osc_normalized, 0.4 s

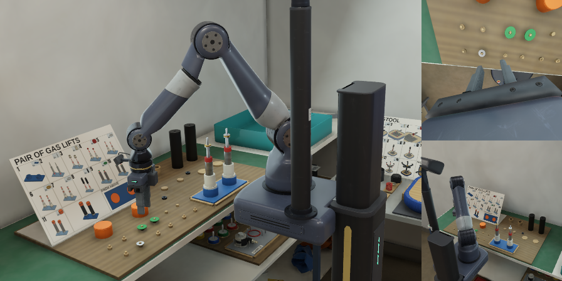R 376 323 952, 4 1 -100, 40 -92 1, 38. Base. Camera -616 1249 1589, 58 -75 -31, -80 -60 -6

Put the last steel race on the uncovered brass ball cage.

[0.001, 0.180, -0.307, -0.028, 0.049, 0.173, 0.30, 0.000, 0.000, 0.000]
